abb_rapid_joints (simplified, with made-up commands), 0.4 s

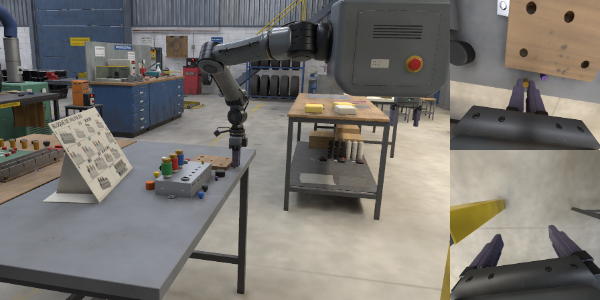R joints 102 43 -115 93 -72 7 139, 518 -289 205, 0 0 -100, 0 100 0, 94. L joints 75 64 -110 89 -56 -6 14, 418 449 27, 0 0 -100, 98 -18 0, 11. Torso joints 530. Base. Camera -1269 420 485, 97 5 -23, 5 -100 2
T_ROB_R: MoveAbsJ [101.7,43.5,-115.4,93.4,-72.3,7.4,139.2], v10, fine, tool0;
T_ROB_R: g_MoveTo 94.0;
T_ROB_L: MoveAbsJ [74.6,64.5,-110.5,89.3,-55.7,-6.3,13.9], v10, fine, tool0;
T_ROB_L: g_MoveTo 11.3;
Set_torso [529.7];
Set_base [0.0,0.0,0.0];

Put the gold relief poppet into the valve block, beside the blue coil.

T_ROB_R: MoveAbsJ [101.6,43.4,-115.4,93.4,-72.2,7.4,139.3], v10, fine, tool0;
T_ROB_L: MoveAbsJ [76.4,66.4,-109.6,91.5,-58.2,-6.3,14.0], v50, fine, tool0;
T_ROB_L: g_MoveTo 7.9;
Set_base [-0.2,0.0,0.0];
